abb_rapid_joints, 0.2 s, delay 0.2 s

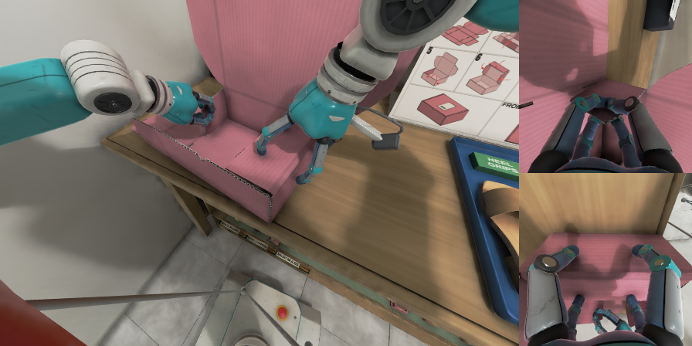R joints 72 19 -83 95 67 -63 -31, 377 59 90, 6 30 -95, -55 80 22, 98, tips 0 -55 123, 55 0 124, 0 56 122, -57 0 123. L joints 2 43 -28 118 8 -52 -95, 456 295 64, 77 -11 -63, 55 64 55, 0, tips 0 6 121, 7 0 122, 0 -7 123, -7 0 122. Torso joints 479. Base. Head 22 51. Camera 146 29 306, 58 24 -78, 38 -93 0
T_ROB_R: MoveAbsJ [72.1,19.0,-82.9,94.6,67.4,-63.2,-31.2], vmax, fine, tool0;
T_ROB_R: g_MoveTo 98.2;
T_ROB_R: Set_thumb [0.0,-55.2,123.2];
T_ROB_R: Set_index [55.2,0.0,123.6];
T_ROB_R: Set_middle [0.0,56.5,122.1];
T_ROB_R: Set_ring [-57.3,0.0,122.7];
T_ROB_L: MoveAbsJ [2.1,43.4,-27.6,117.9,8.2,-52.1,-94.7], vmax, fine, tool0;
T_ROB_L: g_MoveTo 0.0;
T_ROB_L: Set_thumb [0.0,5.9,121.3];
T_ROB_L: Set_index [6.9,0.0,122.0];
T_ROB_L: Set_middle [0.0,-7.4,123.3];
T_ROB_L: Set_ring [-7.2,0.0,121.7];
Set_torso [478.8];
Set_base [0.0,0.0,0.0];
Set_head [22.3,51.2];

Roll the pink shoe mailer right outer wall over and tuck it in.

T_ROB_R: MoveAbsJ [72.0,19.0,-82.8,94.6,67.3,-63.1,-31.3], vmax, fine, tool0;
T_ROB_R: g_MoveTo 80.5;
T_ROB_R: Set_index [55.0,0.0,123.5];
T_ROB_R: Set_middle [0.0,49.7,124.3];
T_ROB_R: Set_ring [-52.2,0.0,123.2];
T_ROB_L: MoveAbsJ [2.2,43.4,-27.6,117.9,8.3,-52.1,-94.7], vmax, fine, tool0;
T_ROB_L: Set_thumb [0.0,-23.8,94.0];
T_ROB_L: Set_index [-30.7,0.0,79.1];
T_ROB_L: Set_middle [0.0,33.9,76.0];
T_ROB_L: Set_ring [31.0,0.0,78.1];
Set_base [-0.2,0.0,0.0];
Set_head [22.1,51.2];
